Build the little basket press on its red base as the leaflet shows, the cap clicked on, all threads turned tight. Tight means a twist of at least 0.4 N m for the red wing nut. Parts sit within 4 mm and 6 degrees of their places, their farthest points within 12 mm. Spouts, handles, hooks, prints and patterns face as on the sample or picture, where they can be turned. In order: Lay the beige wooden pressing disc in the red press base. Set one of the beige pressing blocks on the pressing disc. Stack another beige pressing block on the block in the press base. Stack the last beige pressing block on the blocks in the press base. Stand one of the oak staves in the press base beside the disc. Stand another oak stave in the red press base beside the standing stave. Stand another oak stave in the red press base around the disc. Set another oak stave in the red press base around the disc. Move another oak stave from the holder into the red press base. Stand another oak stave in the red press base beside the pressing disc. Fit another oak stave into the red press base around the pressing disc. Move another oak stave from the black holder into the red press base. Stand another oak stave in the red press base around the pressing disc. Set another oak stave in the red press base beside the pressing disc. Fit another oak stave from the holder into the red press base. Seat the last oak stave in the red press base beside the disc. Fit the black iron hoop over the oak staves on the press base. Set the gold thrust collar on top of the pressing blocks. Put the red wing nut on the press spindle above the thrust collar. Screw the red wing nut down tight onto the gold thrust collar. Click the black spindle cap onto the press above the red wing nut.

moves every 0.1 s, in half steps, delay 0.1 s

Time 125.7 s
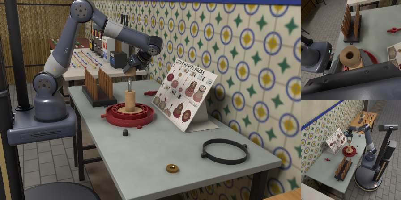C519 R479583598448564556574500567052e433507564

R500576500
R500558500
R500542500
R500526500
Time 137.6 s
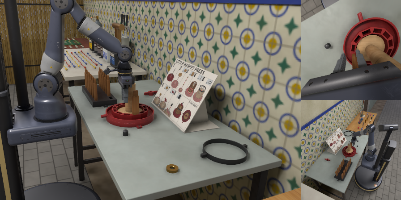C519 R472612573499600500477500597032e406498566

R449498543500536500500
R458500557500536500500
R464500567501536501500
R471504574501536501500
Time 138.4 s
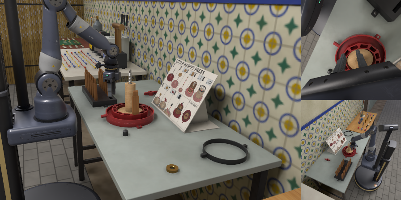C519 R456613598500600499528501596032e400497570

R488506580501536501500
R488504580501538501500
R490504579503536500500
R492504579503536500500
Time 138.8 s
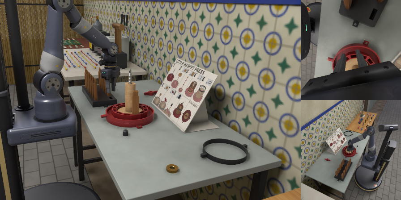C519 R453614616500600499553501585032e404498577

R494504578500536500500
R492504576500536500500
R490504576503536500500
R488504578503536500500
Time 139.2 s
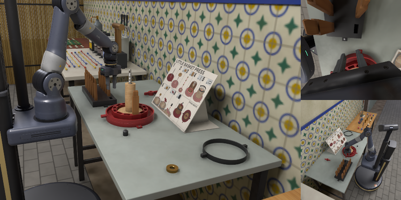C519 R451615636500600499576501564032e409502589

R485502575501536501500
R483502563500530500500
R483500552501524499500
R482500548503514500500
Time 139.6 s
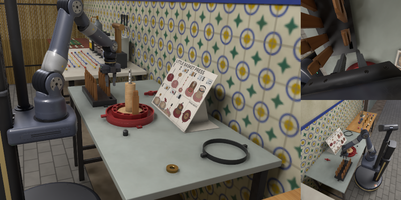C519 R448616651500600499590500544032e410505598

R481498543501506501500
R484500535
R488498525
R494498511
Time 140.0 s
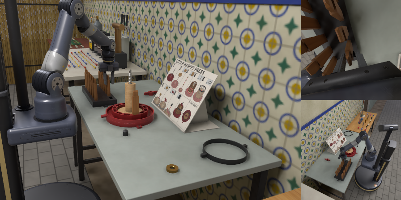C519 R444616661500600499592500540032e410507602

hold
hold
R500500497
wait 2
R502498496
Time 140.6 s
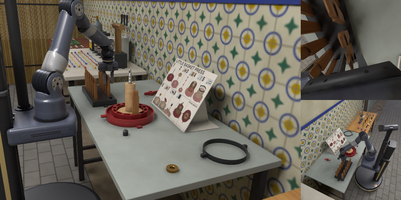C519 R444616662500600499592500540032e410507602

hold
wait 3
R499500499500500500475
hold
hold
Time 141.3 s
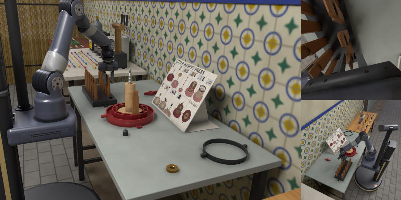C519 R444616661500600499592500540027e410507602

hold
R500498497
hold
R500496497
